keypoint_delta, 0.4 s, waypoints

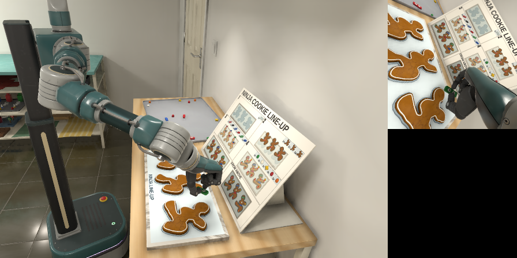R 51 477 536, 15 98 -13, 68 0 74, 3, tips 18 33 107, 19 58 108, 6 45 65, -10 42 58, -22 41 52. Base. Camera 554, 2 46 89, 100 -5 0

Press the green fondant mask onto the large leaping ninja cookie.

R501535495504499501499499494t500503498i501496498m500500500r500500500l500500500 B500500500
